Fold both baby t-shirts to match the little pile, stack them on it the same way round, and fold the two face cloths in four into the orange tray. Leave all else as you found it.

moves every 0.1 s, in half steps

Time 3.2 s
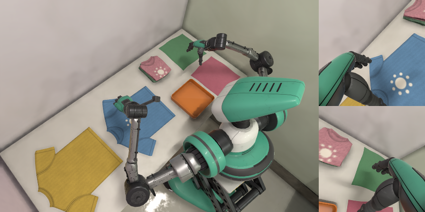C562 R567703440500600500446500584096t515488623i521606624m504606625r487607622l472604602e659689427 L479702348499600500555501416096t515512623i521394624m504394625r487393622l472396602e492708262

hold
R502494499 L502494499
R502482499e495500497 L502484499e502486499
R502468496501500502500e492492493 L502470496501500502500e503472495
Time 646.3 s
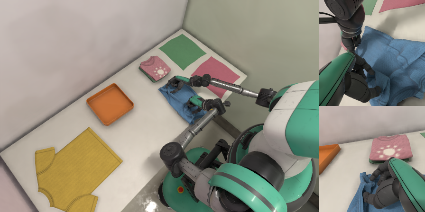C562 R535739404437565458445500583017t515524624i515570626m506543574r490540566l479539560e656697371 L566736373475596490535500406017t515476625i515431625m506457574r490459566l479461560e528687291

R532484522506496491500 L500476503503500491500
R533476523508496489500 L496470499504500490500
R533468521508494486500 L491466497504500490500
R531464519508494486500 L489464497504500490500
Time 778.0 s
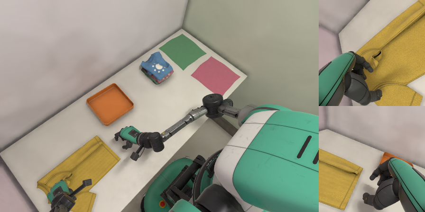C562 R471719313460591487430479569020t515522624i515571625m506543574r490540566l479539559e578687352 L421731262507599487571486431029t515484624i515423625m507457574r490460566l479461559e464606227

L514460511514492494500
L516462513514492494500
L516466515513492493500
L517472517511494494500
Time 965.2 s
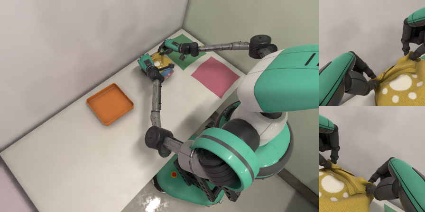C562 R518720459447584511430450551000t516542624i516558626m507545563r490543556l478542550e638661425 L498720439492584554549550429000t516462625i516446626m506455563r489457556l478458551e514689311

R493498507 L492498506
hold
L499498501
hold
hold
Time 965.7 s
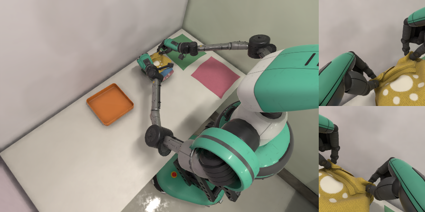C562 R517720459447584511430450551000t516542624i516558626m507545563r490543556l478542550e637661425 L497720440492584554549550429000t516462625i516446626m506455563r489457556l478458551e514689312

Rt503531485
R500500500t502521490i504476489m500500502r500499502l500499501 Lt502477490i504522490m500500502r500500502l500501501
Rt500502497i501494496m500500504r500498506l501499503 Lt500496497i501503497m500503505r500501504l501503503
Rt499488500i499506499m500498508l501497506 Lt499509499i499489500m500501509r501502508l501502507
Rt498486500i497508499m499499509r500499508l501498507 Lt498511500i498488500
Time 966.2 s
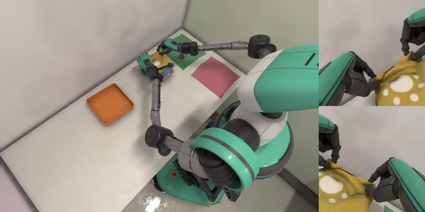C562 R517720460447584511430450551000t516538624i516558625m507544567r490541561l479540554e637661425 L497720440492584554549550429000t516463624i516444625m507457568r490459560l479461554e514689312

Rt499486500i498509500 Lt498512500i498488500m500499505l500500504
Rt500493500i499505500m500500502r500499503 Lt499506500r500500502l500500502
Rt500499500i500501500m500500501r500500501l500500502 Lt500501500i500499500m500500502r500500502
Rm500500501 Li500501500
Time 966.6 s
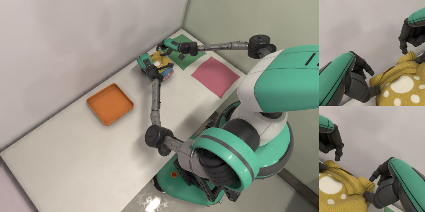C562 R517720459447584511430450551013t515527624i515566625m506543574r490540566l479539559e637661425 L497720440492584554549550429013t515473624i515433625m507456574r490459566l478461559e514689312

Rt500504500i500499500
Rt501508499i501495499m500500498r500500498l500501498
Rt501511498i501491498m500500497r500500497l501500497 Li500501500
Rm500500497l501501497
Rt500504499i500496499m500500497r500500497l501501497
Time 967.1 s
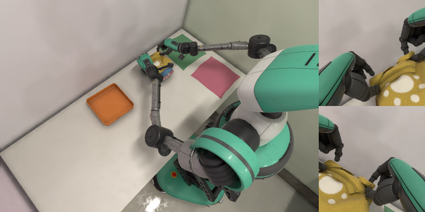C562 R517720459447584511430450551000t516536623i516559624m506543571r490540563l479539557e637661425 L497720440492584554549550429012t515472624i515434625m507456574r490459566l478461559e514689312

R500498500t499500500i500500501m500500497r500500497 L499498499
R503494503t499498501i499502501m500500497l500500498 L496496499
R504490507r500501498l500500499 L493492496
R509486511r500501500 L490486493
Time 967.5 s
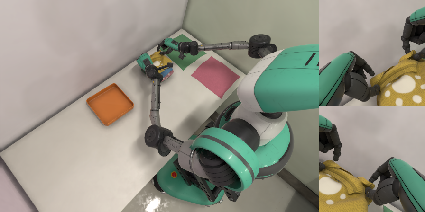C562 R518719460447584511431450551002t515535623i516561625m506543568r490540560l479540554e637660425 L496719440492584554549550429012t515472624i515434625m507456574r490459566l478461559e513688312

R512482511t500499500i500501500m500500501r500501501l500500501 L487482490
R514478511499500499500m500500502r500500502l500500502 L487478487
R514476514m500500503r500500502 L484476485
R516476512t500499501i500501501m500500503r500499502l501500502 L486476483499500499500
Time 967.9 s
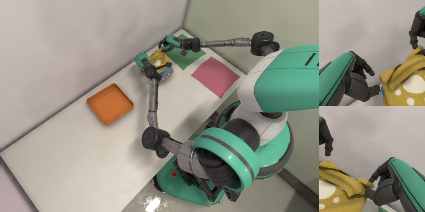C562 R520715463448585511430450552004t515534623i516562625m507543570r490541562l478540556e639656426 L493715438492584554549550429012t515472624i515434625m507456574r490459566l478461559e510688309

R516476510499500499500 L488476483
R517474508t500494501i499504501m500500502r500500502l500500502 L493476482499500499500
R519476507499500499500m500500502r500500502 L491476480499500499500
R521476504m500500502r500500502l500500502 L493476479499500499500
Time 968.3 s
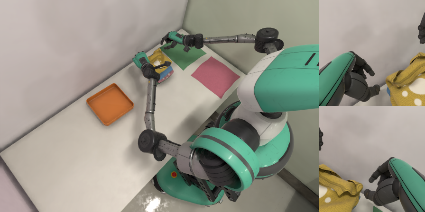C562 R524710465448585510430451552010t515530625i515565626m507543572r490541564l478540558e642651426 L491710434493585553550549428012t515472624i515434625m507456574r490459566l478461559e507687305

R520476502499500499500m500500502r500500502 L494478477497500497500
R521478501 L497478477
R518480498499500499500l500499501 L497480477
R516484498 L498484482
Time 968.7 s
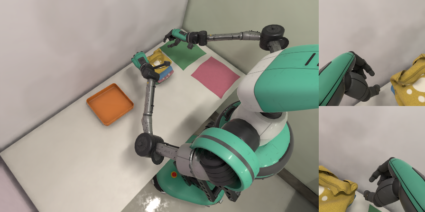C562 R528706465449586510429452552012t515528625i515566626m507543574r490540566l479540559e646647426 L490706429494585552550548428012t515472624i515434625m507456574r490459566l478461559e503686301

R510488498499500499500 L500488486
R506494500
hold
hold
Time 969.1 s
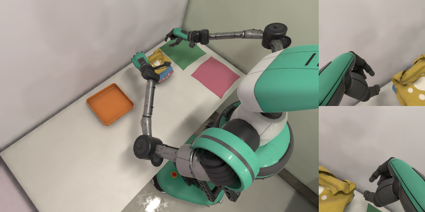C562 R529705465450586509429453553012t515528625i515566626m507543574r490540566l478539560e647645426 L490705427494585552550548428012t515472624i515434625m507456574r490459566l478461559e503686300

hold
R498498490497498497500t500498500i500501500 L508498500496500499500t500501500i500499500e493492504
R498500482496498493500 L520498500493500496500
R495500473493500490500 L530500501489500492500
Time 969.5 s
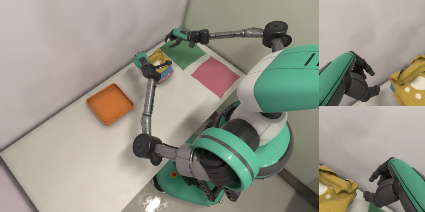C562 R529705463453588507427456553014t515526625i515567626m507543574r490540566l478539560e647643427 L493705427496587549551544426013t515473624i515433625m507456574r490459566l478461559e502685301

R494504469491500489500 L535504501486500492500
R494506463488500486500e479454505 L537506502484500490500
R495510465487500485500e470450505 L538510504483500489500
R494512469487500482500e466452503 L535514504480500489500
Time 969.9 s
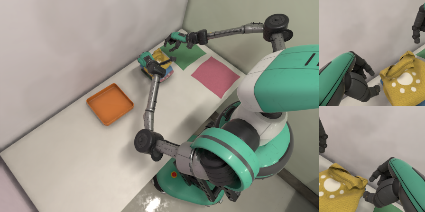C562 R529707456461592500424468556014t515526625i515567626m507543574r490540566l478539560e642635428 L501707428502592539554532422014t515473624i515433625m507456574r490459566l478461559e503684305

R494516472487500482500e463466503 L533516504480502489500
R494518477488500483500e465470502 L526518505483502489500
R494518480487500485500e462476502 L520518505483500489500
R493520485488500486500e468490502 L514522505484500490500
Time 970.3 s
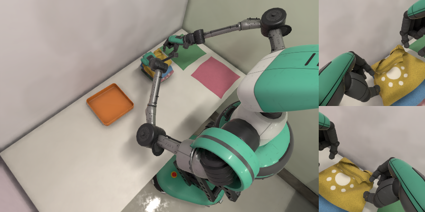C562 R528711451473596492421482558014t515526625i515567626m507543574r490540566l478539560e636628428 L506711429511596527556517419014t515473624i515433625m507456574r490459566l478461559e505682310

R493528487491500489500e473500502 L511526505487500493500
R494530492493500490500e477514503 L509530506490500493500
R497530494494500492500e483520503 L507530504491500494500
R499528496496500493500e487516502 L503528503493500496500
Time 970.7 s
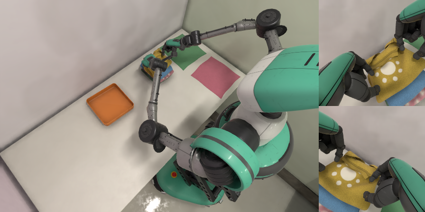C562 R528717449480597487420491559014t515526625i515567626m507543574r490540566l478539560e631630428 L508717429515597520556509418014t515473624i515433625m507456574r490459566l478461559e507681314

R499520496496500496500e487512502 L501520501494500497500
R499512499497500497500e493510502 L500512500
hold
hold
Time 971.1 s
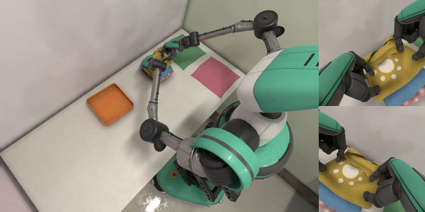C562 R527720449482597486420493559014t515526625i515567626m507543574r490540566l478539560e629632428 L508719430516597518556506418014t515473624i515433625m507456574r490459566l478461559e508682315

hold
L501500499
hold
hold
L501500499
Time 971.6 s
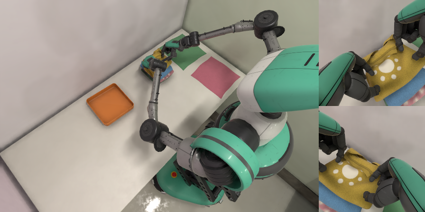C562 R527719449481597486420493559014t515526625i515567626m507543574r490540566l478539560e629632428 L508719430516597519556507418014t515473624i515433625m507456574r490459566l478461559e508682315

hold
hold
hold
R501504499 L500504500
R501510499e506512500 L500510500
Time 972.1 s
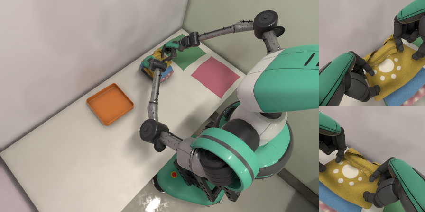C562 R528720449481597486420493559014t515526625i515567626m507543574r490540566l478539560e629632428 L508720429516597519556506418014t515473624i515433625m507456574r490459566l478461559e508682315

R501512499e501518501 L500512500
R501512499e501518501 L500512500
R501514499e501520501 L500514500501498499500
R500512500e506518500 L500512500
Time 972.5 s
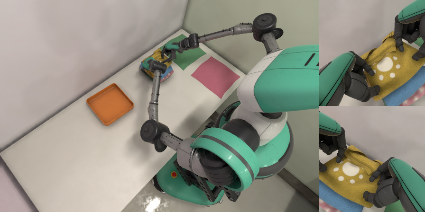C562 R528723448481597486420493559014t515526625i515567626m507543574r490540566l478539560e630636429 L508723430516597519557507418014t515473624i515433625m507456574r490459566l478461559e509682315

R500512500e503518500 L500510500
R499510499e503516500 L501510499
hold
R501502499 L500502500
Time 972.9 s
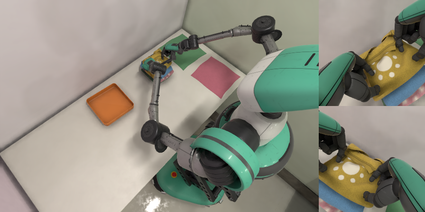C562 R528724448481597486420493559014t515526625i515567626m507543574r490540566l478539560e631639429 L508724429516597519557507418014t515473624i515433625m507456574r490459566l478461559e509683314

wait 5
Li499499500
L500498500
hold
Li500499500
hold
L500500500
R500500500
R499502499 L500502500
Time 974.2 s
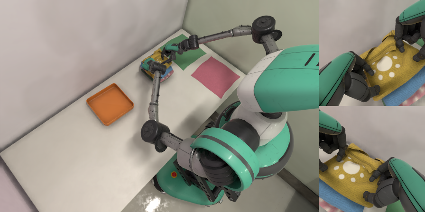C562 R528724448481597486420493559014t515526625i515567626m507543574r490540566l478539560e631639429 L508724430516597519557507418014t515473624i515432625m507456574r490459566l478461559e509683315

R499504499 L501502501
R499506499
L500502500
R499504499 L500502500
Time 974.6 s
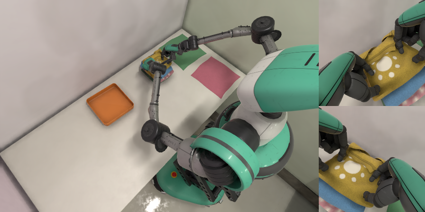C562 R527725448481597486420493559014t515526625i515567626m507543574r490540566l478539560e630640429 L508725430516597519557507418014t515473624i515432625m507456574r490459566l478461559e510683315

R499504499
R499506499 L500502500i500500501
R500506500 L500502500
R500506500 L500502500
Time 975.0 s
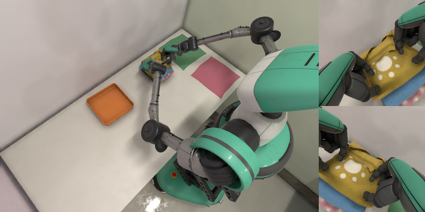C562 R527727448481597486420493559014t515526625i515567626m507543574r490540566l478539560e630640429 L508725430516597519557507418014t515473624i515433626m507456574r490459566l478461559e510683315

R499504499 L501502501
R499504499
R499504499 L501502499i500500499
R500506500 L500502500
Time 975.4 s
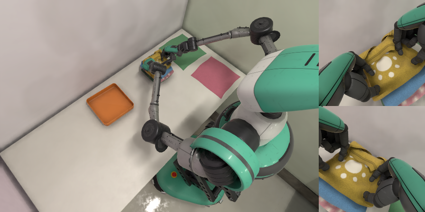C562 R527728448481597486420493559014t515526625i515567626m507543574r490540566l478539560e630641429 L508726430516597519557507418013t515473624i515433626m507456574r490459566l478461559e510683315

L500502500
R500502500
Ri500501499
hold
hold
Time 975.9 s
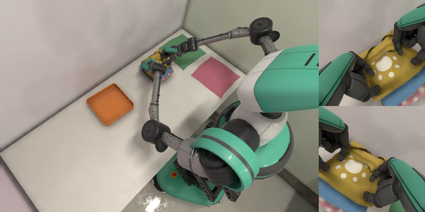C562 R527728448481597486420493559014t515526625i515567625m507543574r490540566l478539560e629641429 L508726430516597519557507418013t515473624i515433625m507456574r490459566l478461559e510683315

hold
L500502500
R500502500
R499504499 Li499499500
R499506499 L501502501
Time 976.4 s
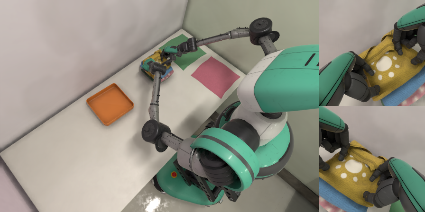C562 R527729447481597486420493559014t515526625i515567625m507543574r490540566l478539560e629642429 L508726430516597519557507418014t515473624i515433625m507456574r490459566l478461559e510683315

R499506499
R500506500i500500501 L500502500i500499501
R500504500 L500502500
R500504500 L500504500
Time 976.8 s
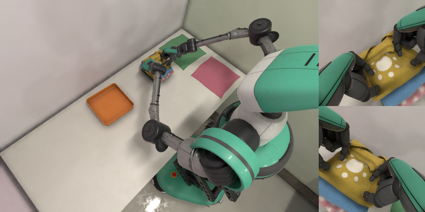C562 R527730447481597486420493559014t515526625i515568626m507543574r490540566l478539560e629642428 L508727430516597519557507418014t515473624i515432626m507456574r490459566l478461559e510683315

R497504500t501500499
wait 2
Lt501501500
Rt499500501 Li500500499
hold
Rt499503501i500494500 Lt500496500i501506500
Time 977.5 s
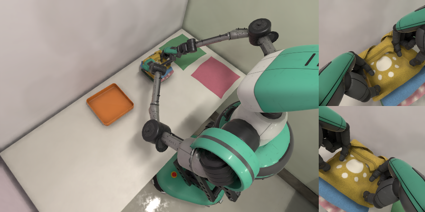C562 R526730447481597486420493559014t515526624i515567626m507543574r490540566l478539560e628643428 L508727430516597519557507418014t515474624i515433625m507456574r490459566l478461559e510684315

R500502500t500505500 L500502500i500504500
R500504500t500505500i501493500 Li500504500
Rt500505500i501493500 L501504501t499496500i500506500
Rt500505500i501493500 Li500505500
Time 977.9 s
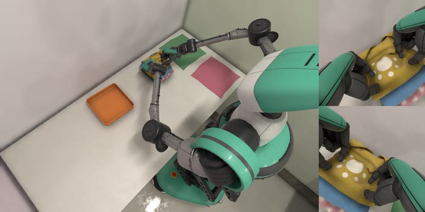C562 R526730447481597486420493559006t516531625i516560626m507543574r490540566l478539560e628643428 L508727430516597519557507418008t515469624i515437626m507456574r490459566l478461559e511684315

R500504500t499505500i500493500 Lt500496500i501505500
Rt499505500i500492499 Lt500496500i501506500
R499504499t499506499i501492498 L500502500t500496500i501506500
Rt499506500i501492498 L500504500t500496500i501506500
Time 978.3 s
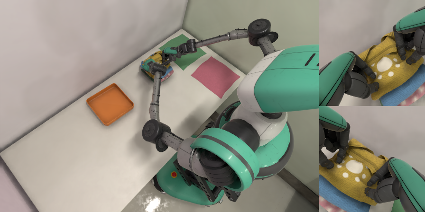C562 R526731447481597486420493559000t515536625i516552626m507543574r490540566l478539560e628643428 L508727430516597519557507418001t515465624i516443626m507456574r490459566l478461559e511684315

Rt500506499 Lt500495500i501507499
R500502500t500507500 Lt500495500i501507499
R500504500t500510497i501493498l501500499 Lt500495500i501507498
Rt502521492i504481492m500500497r500500497l501500498 L500502500t500493499
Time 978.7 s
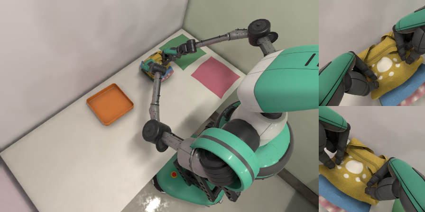C562 R526731447481597486420493559000t515537626i516552626m507543574r490540566l478539560e628643428 L508728430516597519557507418000t515463625i517448626m507456574r490459566l478461559e511684315

Rt504532485i506470484l501500497 Lt500492499i500501500
R499504501t504534483i507468482m500500497r500500497 L501504501t500490497i501508497
Rm500500497r500500497l501500497 Lt502479492i504520492m500500497r500500498l500500498
R500504500m500500497r500500497 Lt504468485i506531484r500500497l501500497
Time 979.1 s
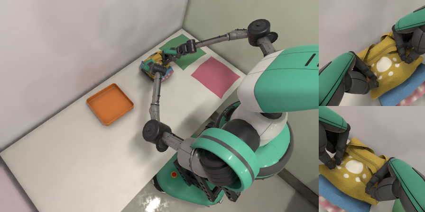C562 R526731447481597486420493559000t515538625i517550625m507543571r490540563l479539557e628643428 L509728430516597519557507418000t515462626i516448626m507456574r490459566l478461559e511684315

R500504500m500500497r500500497l501500498 Lt504465483i507533482m500500497
Rm500500497r500500497l500500498 L499502501m500500497r500500497l501499497
Rm500500497l500500498 Lm500500497r500500497
R500504500m500500497r500501497l500500498 Lm500500497l500500498
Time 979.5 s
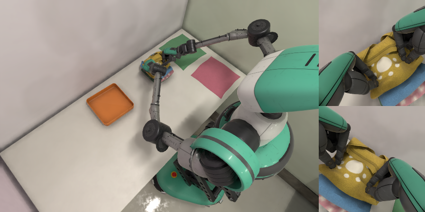C562 R526731447481597486420493559000t514538625i517550625m507543567r490540559l479539554e628644428 L509728430516597519557507418000t515461625i516448626m507456569r491459562l479460555e511684315

Rm500500497l500501498 L501504501m500500497r499500497l500500498
R499506501 Lm500500497l500500498
Rm500501498r499501498 Lm500500497r500499497l500499498
R500504500l500501499 L499502501m500500497l500499498
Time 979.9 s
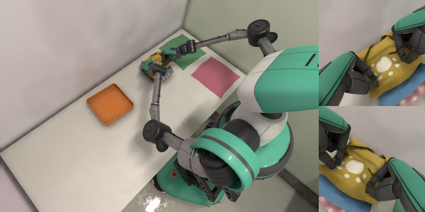C562 R526732447481597486420493559000t514539625i517549625m507544564r490541557l479540552e628644428 L509728430516597520557507418000t515461625i516448626m507456566r490459559l479460553e511684315

Rm500501499r500501499 Lm500500497r500499498
Rr500502499l500501499 Lm500499498r500499498l500499499
L500504503
Rl500501500 Lr499499499
R499506501 Lr499499499
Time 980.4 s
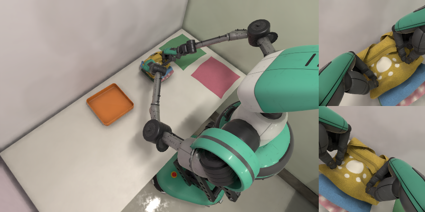C562 R526732447481597486420493559000t514539625i517549625m507545563r490543556l478542551e628644428 L509728431516597519557507418000t515461625i516448626m507455563r490458556l478458551e511684316

L500502500
hold
R501504501
L500504503
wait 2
R499506501 L500504500
hold
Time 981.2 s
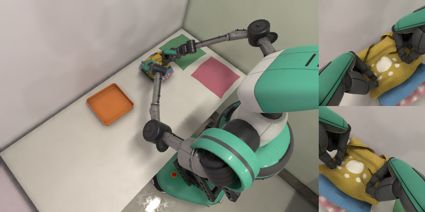C562 R526732447481597486420493559000t514539625i517549625m507545563r490543556l478542551e628644428 L509729430516597520557507418000t515461625i516448626m507455563r490457556l478458551e511684316

hold
hold
Rt507532485
Rt509530486
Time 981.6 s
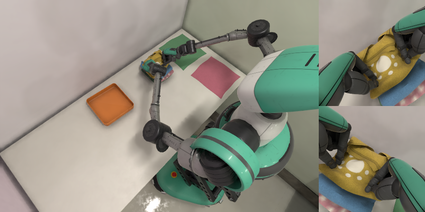C562 R526732447481597486420493559000t509551620i520535619m507545563r490543556l478542551e628644428 L509729430516597520557507418000t515461625i516448626m507455563r490457556l478458551e511684315

Rt509521490i503486490
hold
R500500500i503486491
hold
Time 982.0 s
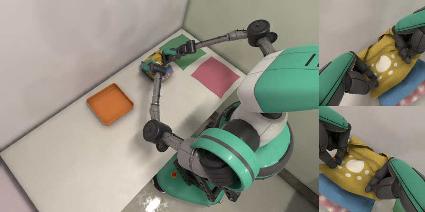C562 R526732447481597486420493559000t509552620i519536619m507545563r490543556l478542551e628644428 L509729430516597520557507418000t515461625i516448626m507455563r490457556l478458551e511684315

hold
Ri503484489
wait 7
R500496503 L501502501
R500492503 L500498500
R500486503 L500494500
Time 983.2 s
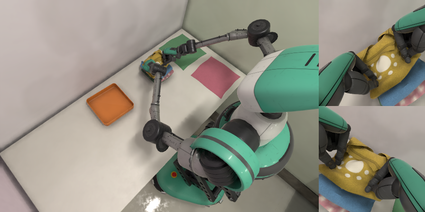C562 R526731447481597486420493559000t509552620i520535619m507545563r490543556l478542551e628644428 L509728430516597519557507418000t515461625i516448626m507455563r490457556l478458551e511684315

R500482503 L499492501
R501478504 L500488500
R503476503 L499486499
R503476503 L499484499
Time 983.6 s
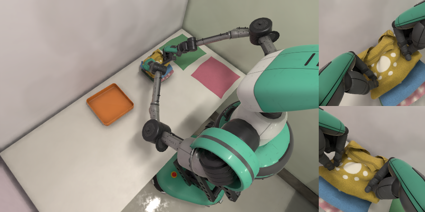C562 R526727448481597486420493559000t509552620i520535619m507545563r490543556l478542551e629641429 L509726430516597519557507418000t515461625i516448626m507455563r490457556l478458551e511684315

R501476501 L499484499
R501478501 L501486499499502501500
R501480501 L500488497
R501484501 L500490500
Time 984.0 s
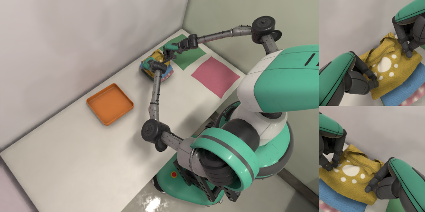C562 R527723448481597486420493559000t509552620i520535619m507545563r490543556l478542551e631639429 L508723430516597519556507418000t515461625i516448626m507455563r490457556l478458551e510683315

R501486501t506493504i497513506m500500501r500500501 L499492499
R501492501t506491504i498514506m500499504r500498504l501499503
Rt506491504i498514505m500499506r500498506l501498505 L500498500
Rm500499507r500498506l501498506
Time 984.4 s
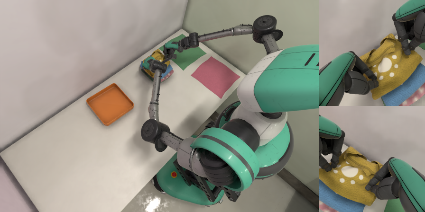C562 R527721449481597486420493559000t508548622i519541622m507544566r490541559l479541554e632638429 L508723430516597519556507418000t515461625i516448626m507455563r490457556l478458551e510683315

Rt506494503i499510503m500499506r500499505l500499505
Ri500510503m500500505r500499504
Rt506494502r500500502
Rt505490502i500514504r500500501
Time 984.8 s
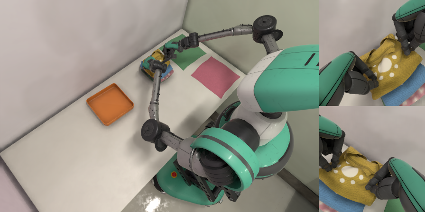C562 R527721449481597486420493559000t508547622i519542622m507544573r490540565l478540558e632638429 L508722430516597519556507418000t515461625i516448626m507455563r490457556l478458551e510682315

Rt504483502i500519504r500500501l501499501
Rt503479502i499527503m500500501
Rt504483501i500516500
Rt502491500i498512499
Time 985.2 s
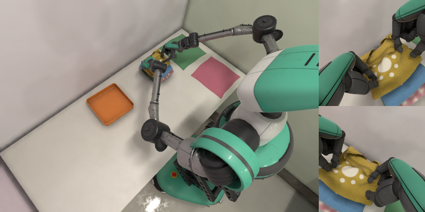C562 R527721449481597486420493559012t511528624i518565626m507544574r490540566l479539560e632638429 L508722430516597519556507418000t515461625i516448626m507455563r490457556l478458551e510682315

Rt502496500i498505500
hold
Rt501500500
Ri499500500
hold
Rt502500501i499499500
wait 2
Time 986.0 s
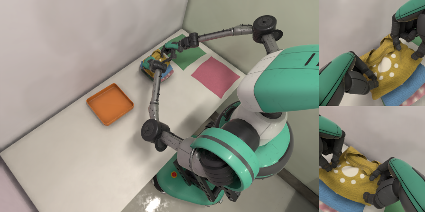C562 R527721449481597486420493559017t515524625i516569626m507544574r490540566l479539560e631638429 L508723430516597519556507418000t515461625i516448626m507455563r490457556l478458551e510682315

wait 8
R500502497
R500506494
R500510492
R498512490
